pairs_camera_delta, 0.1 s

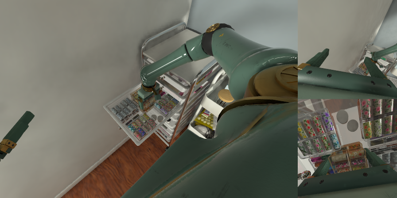R 1 15 766, 1 61 79, -74 54 -41, 98. L -357 39 338, 11 -75 65, 99 9 -6, 110. Camera 1335, 0 -60 -80

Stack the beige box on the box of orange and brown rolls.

R: position x=+0 y=+2 z=+4 rotation rx=+0.1 ry=-0.1 rz=+0.0 grip=-10
